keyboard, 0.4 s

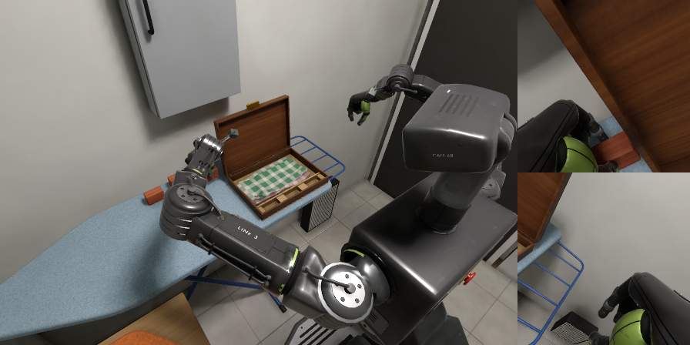R 355 580 921, 0 100 -1, -58 0 82, 10, tips 15 29 124, 16 64 125, 7 44 74, -10 40 66, -21 39 59. L -191 683 762, 8 99 14, 69 4 -72, 13, tips 15 -28 124, 15 -67 125, 7 -44 63, -10 -41 57, -22 -41 52. Base. Camera 1626, -1 67 74, 100 1 0

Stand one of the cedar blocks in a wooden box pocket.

L> d46 r29 s62 k1 l1 x13 middle 0 -1 -1 little 0 -1 -1
